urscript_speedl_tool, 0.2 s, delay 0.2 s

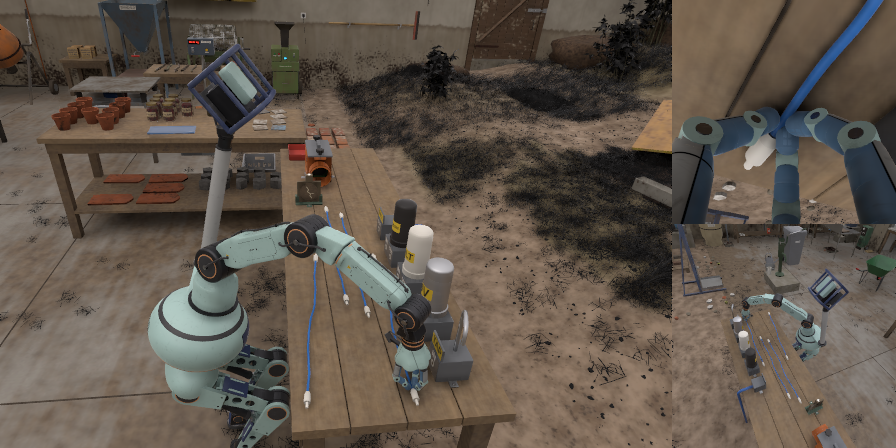R 252 999 859, 12 99 -5, 98 -11 16, 3, tips 0 -13 146, 7 6 145, -3 5 147. Base. Camera 1015, 2 50 87, 100 -4 0

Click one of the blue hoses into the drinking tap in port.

speedl(in_tool([0.011, -0.023, -0.045, 0.15, -0.11, -0.87]), a=5)
rq_move(181)
set_thumb([0.000, -0.042, 0.048])
set_index([0.034, 0.025, 0.084])
set_middle([-0.030, 0.018, 0.086])
set_base([0.000, 0.000, 0.00])
